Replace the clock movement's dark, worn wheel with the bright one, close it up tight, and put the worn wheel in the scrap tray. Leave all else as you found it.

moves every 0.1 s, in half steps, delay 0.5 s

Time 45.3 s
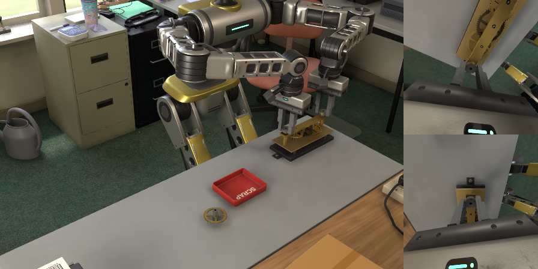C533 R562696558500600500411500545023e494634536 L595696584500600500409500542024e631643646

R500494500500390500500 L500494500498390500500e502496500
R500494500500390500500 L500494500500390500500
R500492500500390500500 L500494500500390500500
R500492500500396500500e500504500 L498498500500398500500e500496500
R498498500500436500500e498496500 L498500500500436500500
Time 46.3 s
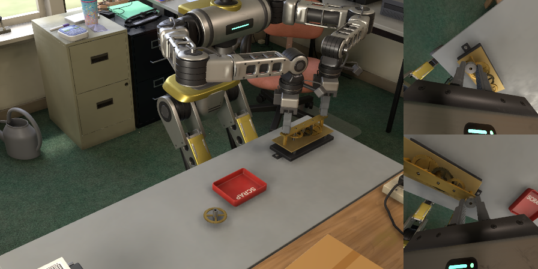C533 R562695558500600500498500400023e494636536 L595695584500600500502500400024e631642646

R498466499500502500500 L506464492500530500500
R489468490500516502500 L515476478500538500500
R480484480500530502500 L525502462500538500500
R471516468500538500500 L536534449500538500500
R461546462500538500500 L543558441500538500500
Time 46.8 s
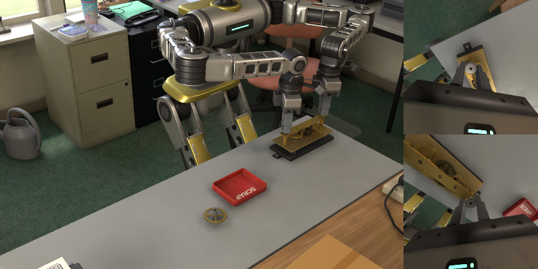C533 R562695558500600500502500400023e493634536 L595695584500600500503500400024e631641646

R456564458500538500500 L541572442500538498500
R457568455500538500500 L535576452500538498500e479528468
R458566457500538500500 L520570472498538499500
R463560460500536500500 L508562490498538499500
R475552475500536500500 L501546498500538500500
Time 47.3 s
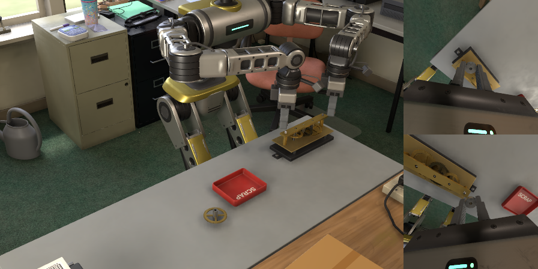C533 R557692553500600500479500402023e486635534 L601695575499600500469500405024e628644640

R489542488498538500500 L500530500500534500500
R497530497498538500500 L500514502500522500500
R500522500500534500500
R500512500500522500500 L500502500
hold
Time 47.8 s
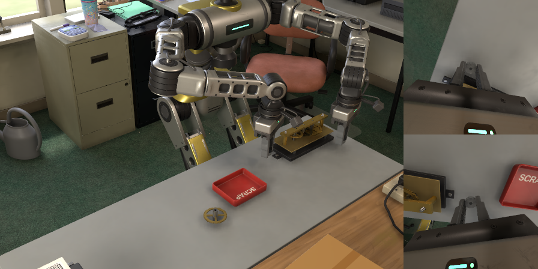C533 R545711541500600501443501418023e475643533 L607715566500600500434500425024e624651635

hold
R500502500500500500517 L500502500500500500516
hold
hold
hold
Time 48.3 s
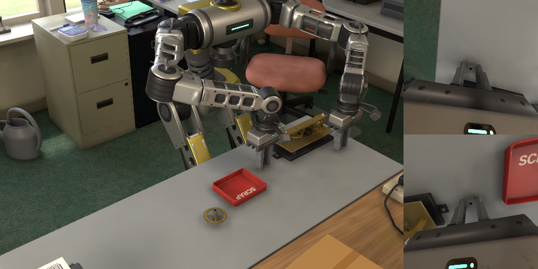C533 R545716541500600500425500434023e475645533 L607716566500600500427500431024e624652635

R502496500500504500500 L500494500500502500500
R502486500500532498500 L500476500500516500500
R502476500500562498500e496484499 L498456500500534500500
R500474500500574500503 L490442501500550500500
R500476500500572500500 L478436504500560500500
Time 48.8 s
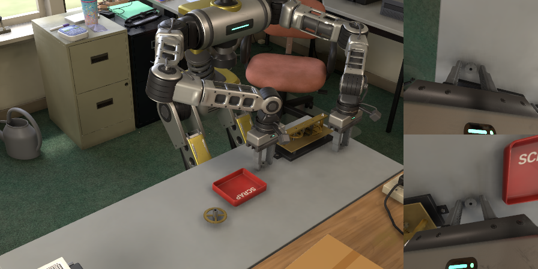C533 R545716541500600500425500434040e475645533 L607717566500600500427500432040e624652635

R500486500500546500500 L453434508500566500500e499464494
R500494500 L431436512500570500500e495462487
L415442514500574500500e487466481
L410450513502576500500
L421464512502576500500
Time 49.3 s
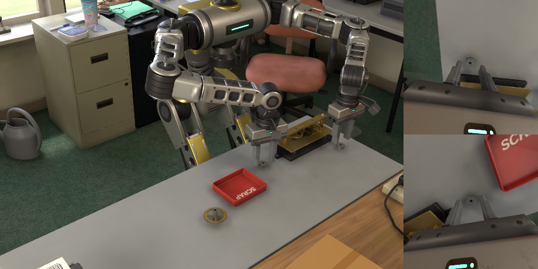C533 R545712541500600500404500474043e475643533 L606706566500600500410500456040e625647636

L438482510500574502500
L464520505500568502500
L484550502500562500500
L494554501500554500500
L500540500500542500500e500514500
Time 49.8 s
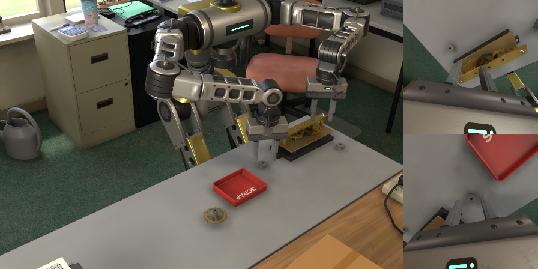C533 R545710541500600500401500487043e475643533 L585690570501600500403501523040e622639631

L500522500500524500500
L500508500500508500460
L500502500
hold
hold
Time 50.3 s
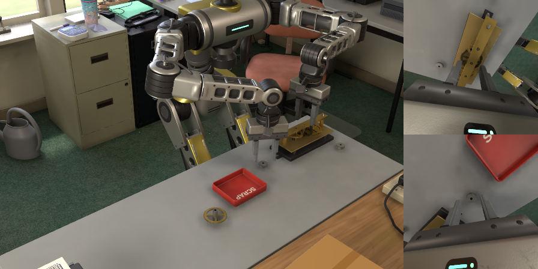C533 R545710541500600500401500487043e475643533 L578699571500600500435500576040e621644629

hold
hold
L500484500
L500470500
L502462500
R500496500500500500481 L504460499
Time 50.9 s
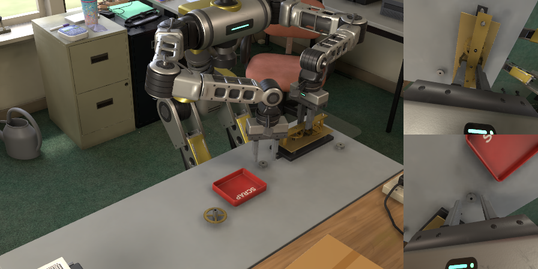C533 R545710541500600500401500487043e475642533 L578700571500600500437500578022e620644629

R500478502 L509460496
R503456505 L516466490
R517444516500502500500 L532480481
R532440529 L552496470
R549446547 L572512461
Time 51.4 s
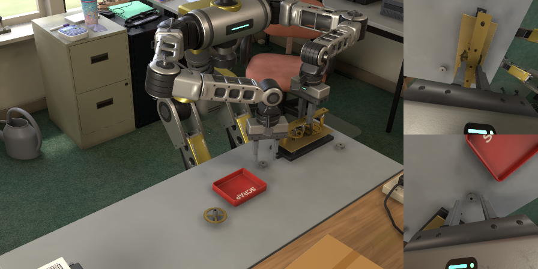C533 R545710541500600500401500487025e475642533 L579693571500600500437500578022e621641630

R565452562 L581526454
R572458570e585472515 L585532451e491510488
R571462568500502500500e584472522 L583536454e485510483
R560480557 L569546462
R544502544 L550560471
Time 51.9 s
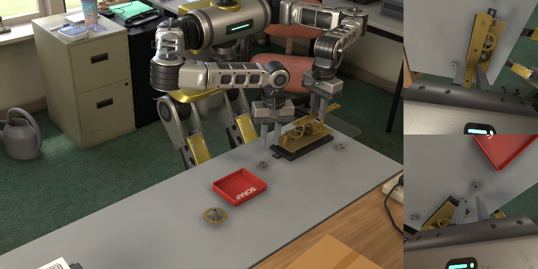C533 R552696547500600500401500487024e481637534 L590689564500600500437500578022e620640629

R525536526 L527570483
R511562510 L509574494
R502560501 L500560498
R500542500 L498540500
R500522500 L498518500
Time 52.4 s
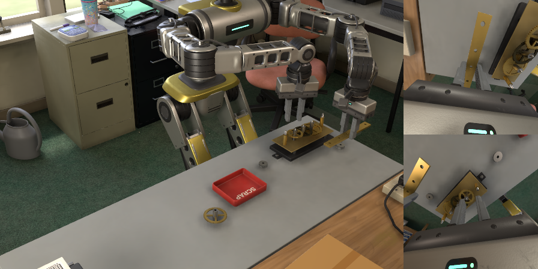C533 R570690564500600500401500488024e502632539 L611703552500600500437499578022e616645625

R500508500500502500500
hold
L500498500
R500500500500500500476
hold
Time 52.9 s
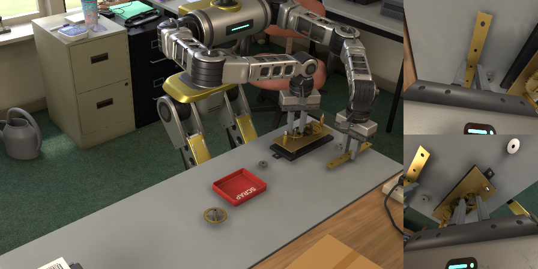C533 R571701565500600500401500488024e504638539 L611715552500600500437500578022e614652624

hold
hold
hold
hold
R498478500
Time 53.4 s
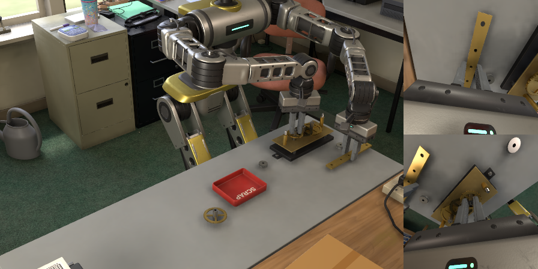C533 R571702564500600500401500489011e504638539 L611715552500600500437500578022e614652624

R498456500
R500442500
R500436500
R499434494
R496442485
R489470466
R484500444
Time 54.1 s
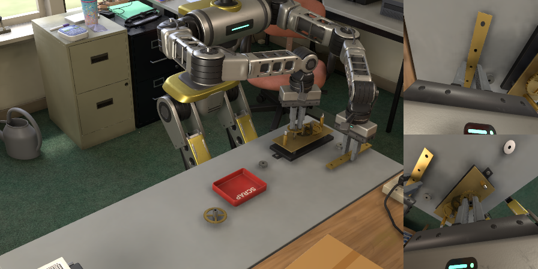C533 R571694565500600500401500489011e503635539 L611715552500600500437500578022e614652624

R477528427e461512485
R475544420
R474550416
R475554420
R483562440
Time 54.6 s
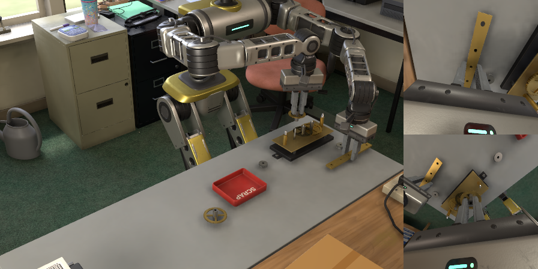C533 R569683557500600500401500489011e499630538 L611715552500600500437500578022e614652624

R489568464
R496562485
R499550496
R500534500
R500522502
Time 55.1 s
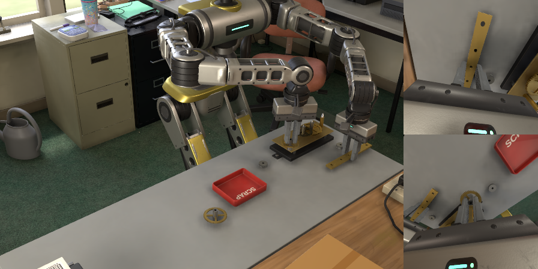C533 R562697537500600500401500489011e490638535 L611715552500600500437500578022e614652624

R500512502
hold
hold
R500502500502500500513
hold
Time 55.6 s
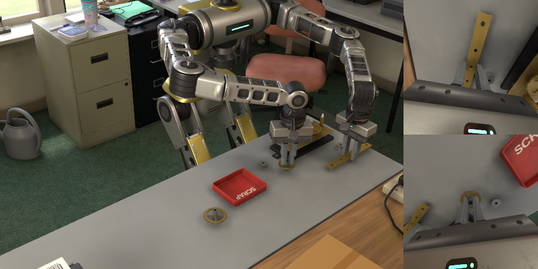C533 R561710534500600500401500489011e490644535 L611715552500600500437500578022e614652624

hold
R500498500
R500488502
R503468505
R510456524
